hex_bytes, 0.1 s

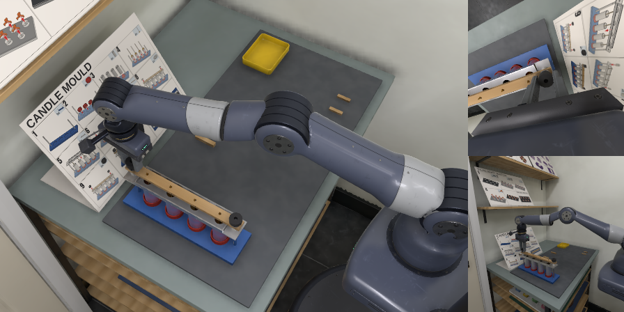R -226 1006 658, 0 100 1, -82 -1 57, 29. Base. Camera 1166, 1 83 56, 100 -1 0

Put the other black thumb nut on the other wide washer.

8008008007FA7F8A57D41800800800
